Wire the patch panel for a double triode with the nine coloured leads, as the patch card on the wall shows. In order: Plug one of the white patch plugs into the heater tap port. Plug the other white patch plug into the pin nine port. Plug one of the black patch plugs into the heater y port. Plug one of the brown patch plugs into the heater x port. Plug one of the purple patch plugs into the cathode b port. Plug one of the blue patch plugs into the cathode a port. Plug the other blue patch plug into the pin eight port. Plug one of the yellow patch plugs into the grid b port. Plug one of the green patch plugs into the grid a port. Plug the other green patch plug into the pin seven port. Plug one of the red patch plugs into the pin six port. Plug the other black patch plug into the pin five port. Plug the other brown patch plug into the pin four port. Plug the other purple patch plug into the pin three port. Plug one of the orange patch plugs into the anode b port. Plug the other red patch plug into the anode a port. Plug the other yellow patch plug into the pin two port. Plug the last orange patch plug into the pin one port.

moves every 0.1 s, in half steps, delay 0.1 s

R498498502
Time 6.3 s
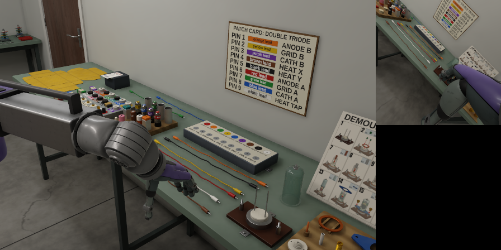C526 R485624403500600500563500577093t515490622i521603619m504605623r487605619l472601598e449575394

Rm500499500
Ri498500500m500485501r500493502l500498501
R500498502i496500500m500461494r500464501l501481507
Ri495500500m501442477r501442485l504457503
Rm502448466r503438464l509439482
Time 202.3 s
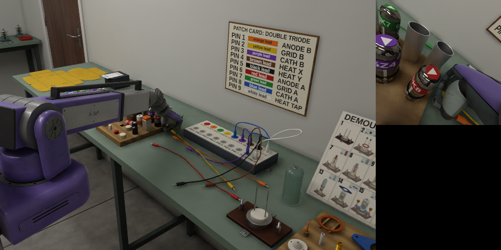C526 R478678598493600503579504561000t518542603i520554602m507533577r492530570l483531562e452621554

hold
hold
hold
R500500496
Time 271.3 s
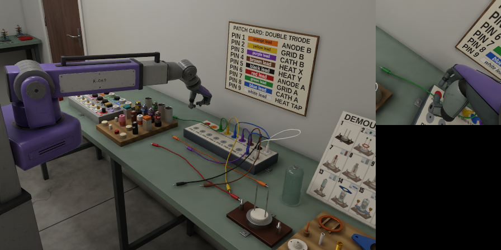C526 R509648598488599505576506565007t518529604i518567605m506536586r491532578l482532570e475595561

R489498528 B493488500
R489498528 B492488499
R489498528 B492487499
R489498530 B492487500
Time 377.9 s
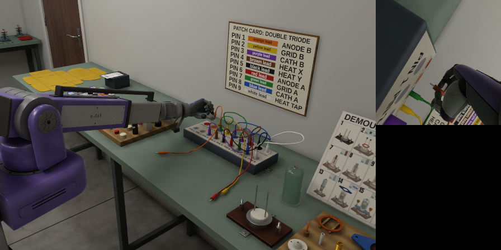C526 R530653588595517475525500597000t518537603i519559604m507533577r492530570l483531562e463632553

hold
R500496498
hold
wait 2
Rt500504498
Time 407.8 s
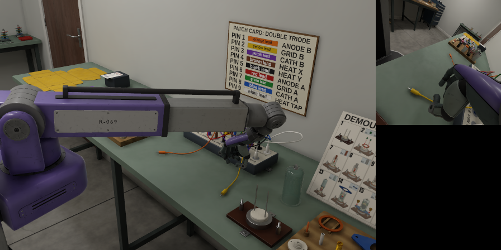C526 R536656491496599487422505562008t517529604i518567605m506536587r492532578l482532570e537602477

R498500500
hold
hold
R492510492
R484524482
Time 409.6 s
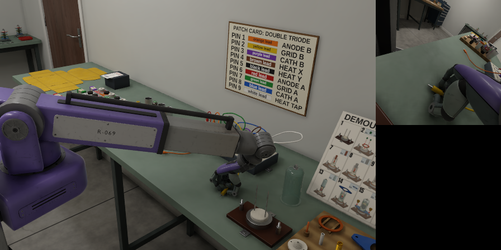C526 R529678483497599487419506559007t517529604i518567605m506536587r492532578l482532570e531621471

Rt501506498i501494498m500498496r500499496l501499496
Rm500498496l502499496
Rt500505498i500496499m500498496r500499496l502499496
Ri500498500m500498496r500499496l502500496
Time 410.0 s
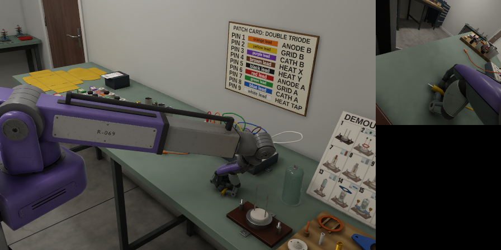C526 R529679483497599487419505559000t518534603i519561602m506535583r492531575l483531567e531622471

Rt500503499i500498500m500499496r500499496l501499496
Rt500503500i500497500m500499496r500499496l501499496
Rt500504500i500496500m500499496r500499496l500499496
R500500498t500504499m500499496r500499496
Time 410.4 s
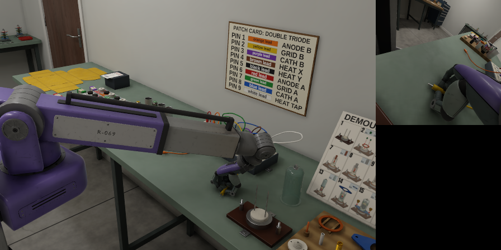C526 R529679483497599487419506559000t518536602i519559602m506533579r492530571l484530562e531622471

R500500498t501505499i501496499m500499496r500499496l500500498
R500498498t501506498i501495498m500499496r500499496l500501498
R500494498r500500496
R498490500m500500497
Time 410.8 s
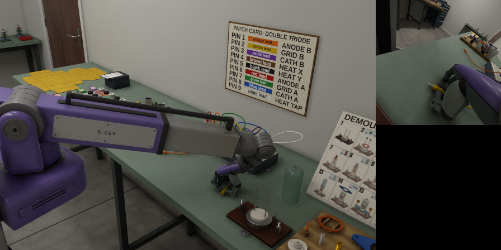C526 R529679483497599487419506559000t518537603i519559603m507532574r492528567l483530558e531622471

R498484500
R498476500m500501498r500500497
R500472500
R500470500
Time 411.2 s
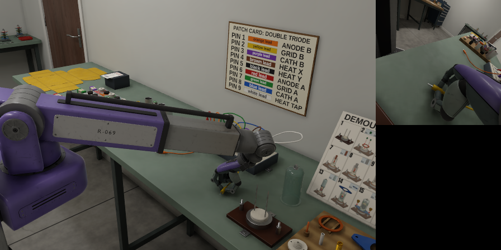C526 R529676483497599487419506559000t518537604i519559603m507532571r492528565l483531557e531620471

R498476500
R498482500
R500488500
hold
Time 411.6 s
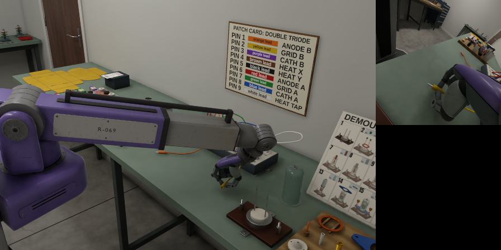C526 R529671483497599487419506559000t518537604i519559603m507532570r492528564l483531557e531615471

hold
R498500498
hold
hold
hold
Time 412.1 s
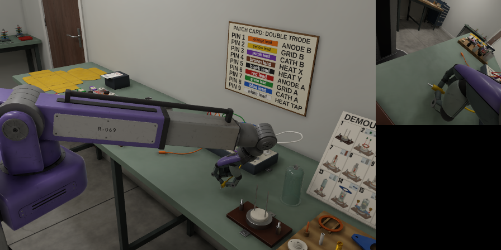C526 R529671483497599487419506559000t518537604i519559603m507532570r492528564l483531557e531615471

hold
hold
R494482504502498498500
R488464508502498494500
R476448515502496492500
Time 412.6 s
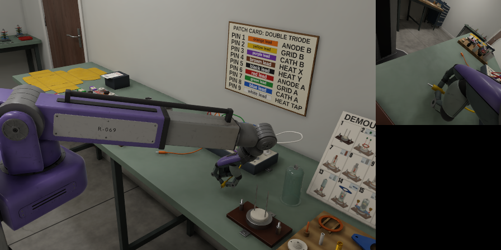C526 R529670483498599487419506558000t518537604i519559603m507532570r492528564l483531557e530614471

R467442523502496490500
R459440531500500486500
R455444535500504482500
R455452541502508478500
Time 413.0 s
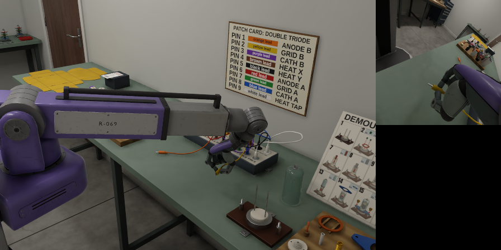C526 R523659487505599488419511557000t518537604i519559603m507532570r492528564l483531557e521603474

R455456547503510476500
R455462555505516474500
R459468559507520472500
R467472563509526472500
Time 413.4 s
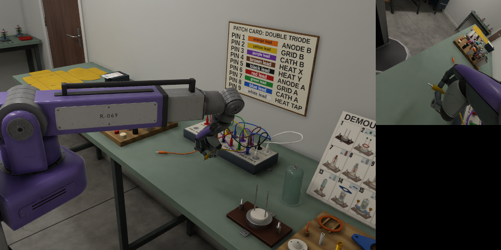C526 R515650497521597488426523563000t518537604i519559603m507532570r492528564l483531557e504593480

R472474569511530474500
R482478572512532480500
R488482572514534484500
R494482576516536490500
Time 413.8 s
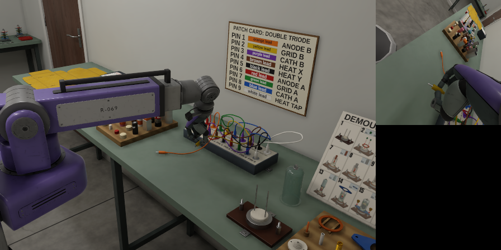C526 R509645510535593488445531578000t518537604i519559603m507532570r492528564l483531557e487588486

R494484576516538494500
R492486574518540500500
R486486574518544506500
R482488570520546512500
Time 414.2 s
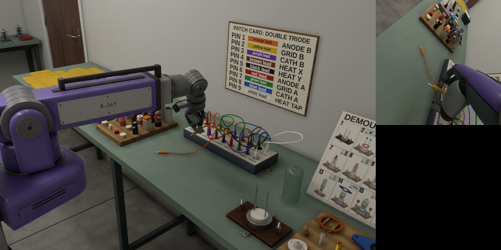C526 R508642526536593488469524592000t518537604i519559603m507532570r492528564l483531557e480587494

R479490566520546516500
R475492559520546520500
R473494555518544522500
R473498553517544524500
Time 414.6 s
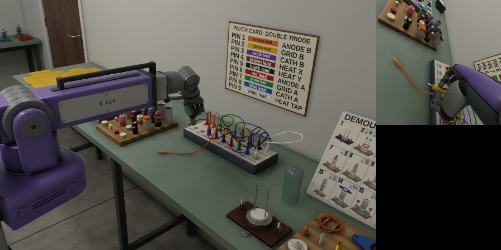C526 R503640539522597490498510599000t518537604i519559603m507532570r492528564l483531557e476587502

R475500551517544524500
R479504554517544526500
R485508556517542526500
R493514562515540526500
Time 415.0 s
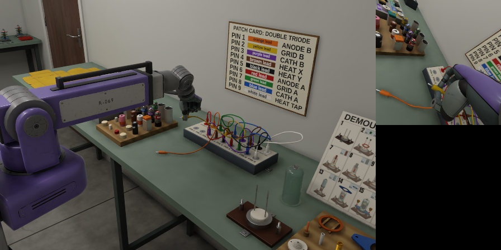C526 R497640551503600498528501596000t518537604i519559603m507532570r492528564l483531557e472589508

R499518566513536526500
R503520564512528522500
R505518554510520516500
R503510532506512508500
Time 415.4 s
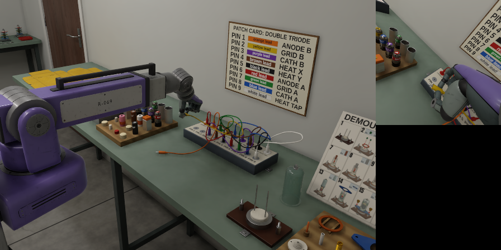C526 R496644564486599508551500586000t518537604i519559603m507532570r492528564l483531557e474593517

hold
hold
hold
hold
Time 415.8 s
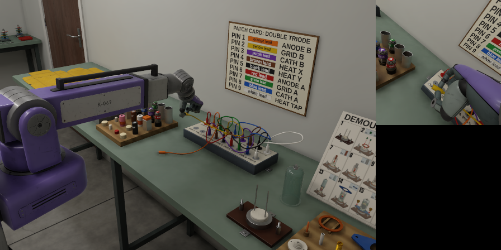C526 R496645569482598511555500583000t518537604i519559603m507532570r492528564l483531557e474595520

hold
hold
R500498496
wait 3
R512496502496492494500
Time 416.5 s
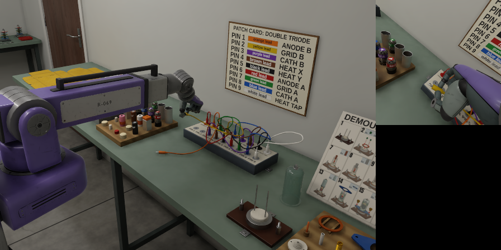C526 R496645568483598511555500583000t518537604i519559603m507532570r492528564l483531557e474595520

R522492504490482488500
R528492507482472484500
R526494509476468481500
R520496508481472472500
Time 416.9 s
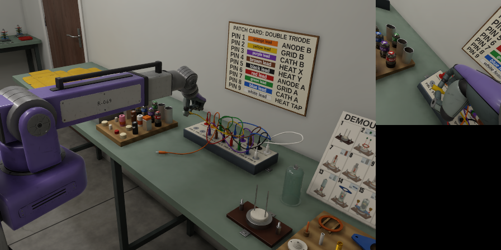C526 R500644569490600501543503590000t518537604i519559603m507532570r492528564l483531557e478593523

R514498506489478462500
R508502502499484454500
R506502500505490452500
R504502500507494450500
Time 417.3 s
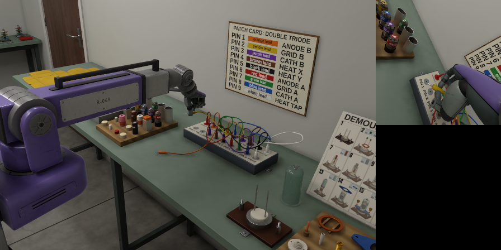C526 R504644571518598495531499595000t518537604i519559603m507532570r492528564l483531557e475592527

R504504500507496450500
R502506500507496450500
R502506500505496450500
R502506500503498448500
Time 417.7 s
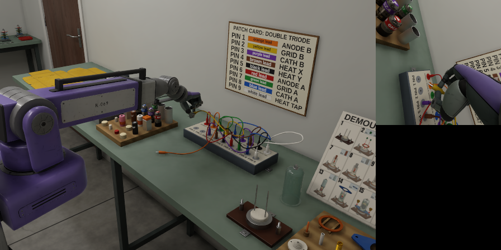C526 R506645571550587500525485596000t518537604i519559603m507532570r492528564l483531557e463599524

R504506502501498450500
R504508502499496454500
R504508502497494458500
R506508502495494460500t501505497i500497499
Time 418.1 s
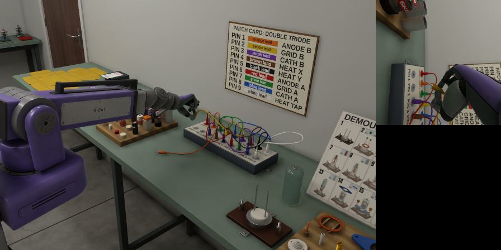C526 R508646572575566502517478596000t518537604i519559603m507532570r492528564l483531557e454609523

R508508502491494458500t501503498i500498500m500500501r499501499
R510510504487492456500i500499500m500501503r499501501l501500503
R512512506481492454500t500502499m500501505r499501503l501500505
R516512510477492455500m500501505r500501503
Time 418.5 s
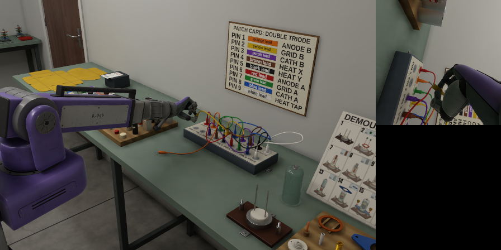C526 R510648573591541503505482598000t519537603i519560605m507533572r492529565l483531558e451619524

R522514512475494461500m500500504l500500504
R528518515479496470500
R528520517486498484500
R524518517494500494500i500497498m500501501r499500500l501500502
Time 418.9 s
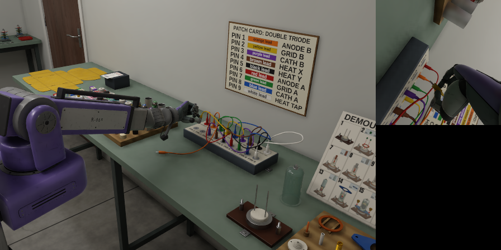C526 R515650576598518502499496600000t519537603i519560605m507533576r492530569l483531561e453628527

hold
hold
hold
hold
R502498498
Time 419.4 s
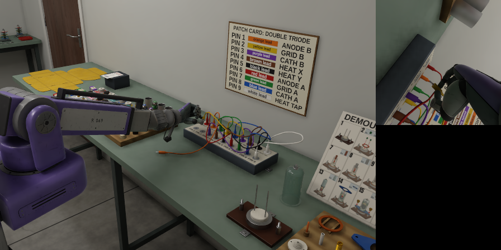C526 R517652578598517501499498600000t519537604i519560604m507534577r492530570l483530562e455631530

Rt499503499i501496498
Rm500499499r500500498l501501500
Rm500499498r500500497l501501499
hold
Rt500504498m500500498r500500497l501500499
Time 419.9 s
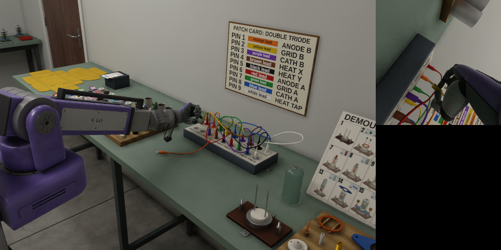C526 R517652578598517501499498600000t518537604i519559604m507533576r492530569l483531562e456631530

hold
R504508498498500500500
R510526498494500500500
R512532500494500500500
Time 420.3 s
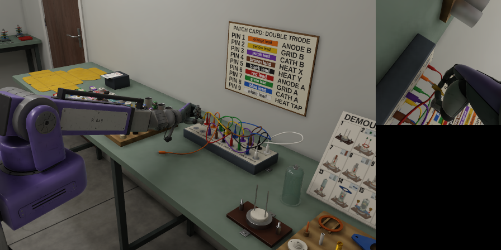C526 R517653578598517501499498600000t518537604i519559604m507533574r492530567l483531560e456631530

R506524500
R502512498
R500506496
R500504498
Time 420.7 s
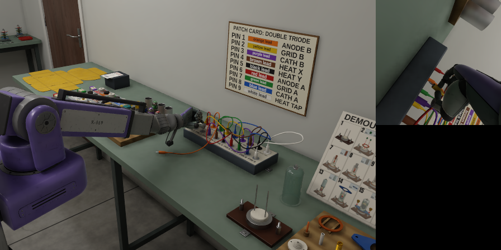C526 R519658578599517501499501600000t518537604i519559604m507533574r492530567l483531560e457635531

R500506498
R500506498
R500504498
R500502498
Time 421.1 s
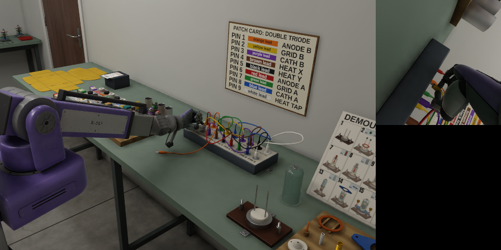C526 R519659578598517501499501600000t518537604i519559604m507533574r492530567l483531560e457636531

hold
hold
Ri501495497m500500499r500500497l501500500
Rt501505498m500500498r500500496l501500499
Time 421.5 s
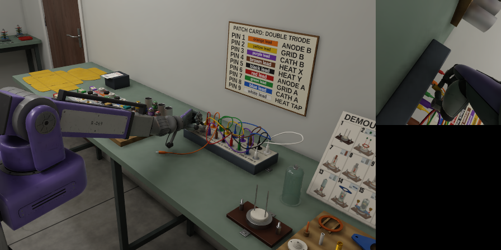C526 R519660578598517501499501600000t518537604i519559604m507533574r492530567l483531560e457637531

Rt501506497i501494496m500499497l501500498
Rt501507497i501493496m500499497
Rt501507496r500499498
Rt502511494i502490494
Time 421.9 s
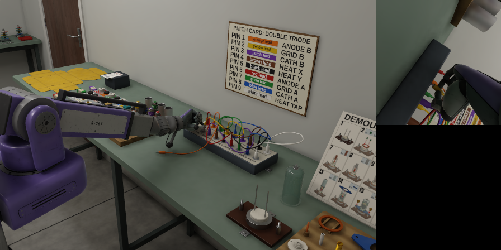C526 R519660578598517501499501600000t518537604i519558603m507532572r492530565l483531558e457637531

R496500498t503520486i504483487m500500502r499500500l501500502
R492500498t505528477i507476478m500500501
R488502498t505528476i506477479r499500499l501500501
R488502500t505529475m500500499l501500499
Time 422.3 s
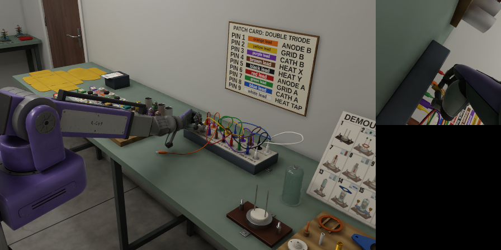C526 R518660578598517501499501600000t518538604i519557603m507532572r492529565l483531558e457637531

R492504500500500504500i506477478m500500498
R496506500500500506500r500500498
R498508500500500508500t505528474
R498510500500500508500
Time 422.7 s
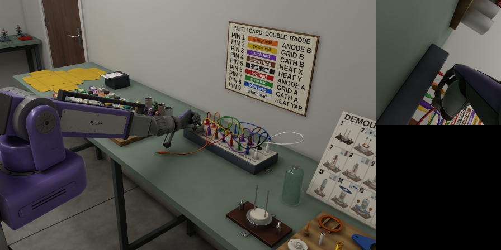C526 R517661578598519501499501600000t518539605i519557603m507532570r492529564l483530557e456637531

R498510500500500508500
R498510500500500508500
R500510500500500506500
R500512502
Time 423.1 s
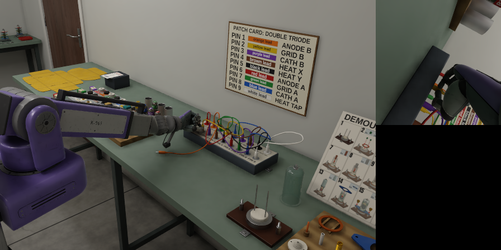C526 R516662578597524500499501600000t517539605i519557603m507532570r492529564l483530557e456636531

R500512502
R498514500
R500512500500500502500
hold
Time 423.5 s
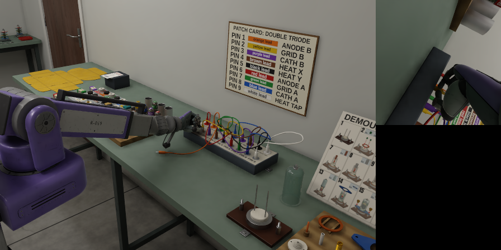C526 R516663578597525500499501600000t516539605i519558603m507532570r492529564l483530557e456636531

hold
R500508500t505522482i505480484
R500504502t502508495i502492496l500501500
Rt500499500i500501500r500500501l500500501
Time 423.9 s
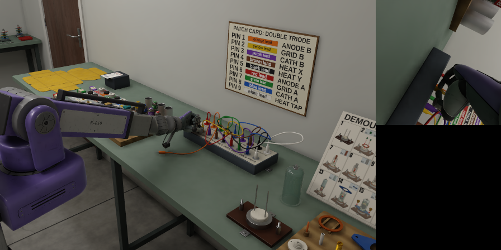C526 R516663578597526500499501600000t516539605i519558603m507532570r492529564l483530557e456636531

Rr500500501l500499500
R502502500r500499500l501500500
Rt501500500i499502501r500500499
Rt501498500i499504501
Rt501493499i498508501m500500504r500500503l500500504
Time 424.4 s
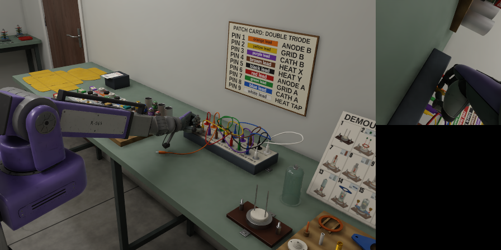C526 R516664578597526500499501600000t515537605i519559603m507532570r492529564l483530557e456636531

Rt501490500i499508501m500501507r499501506l500501509
Rt502492501i500504501m500500509l500500506
Rt501497500i500501501m499503510r499503506l500500506
R498494498t501501499m499503509r499502505l500501506
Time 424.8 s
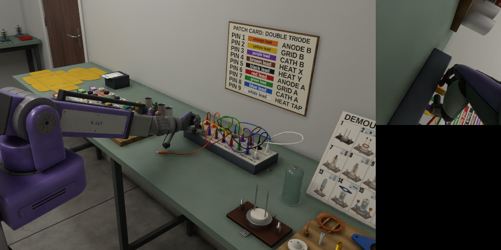C526 R516664578597526500499501600007t517528605i518567605m507533576r492529570l482531563e456637531

R488480498m499503507r500501503
R476464495502500504500m500501503r500500503l500502505
R458448483508500520500m500501502r500500502l500501502
R447442471513500536500l500501502
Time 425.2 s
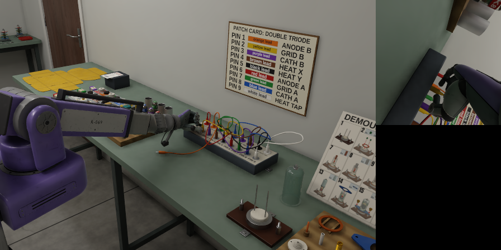C526 R514661578596527500499501600007t518529604i518567606m506535585r492531575l482531568e454633531

R455454469511500540500r500500502l501501502
R475478477505498536500
R486494482501498532500
R490498482499498532500
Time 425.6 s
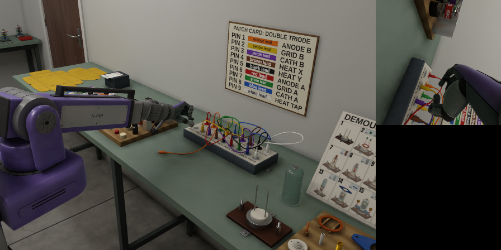C526 R505653573587549503500495600007t518529604i518567606m506536586r492531578l482532570e450619524

R490496482497498532500
R490498480495498538500
R488498480491496546500
R488500480489492554500
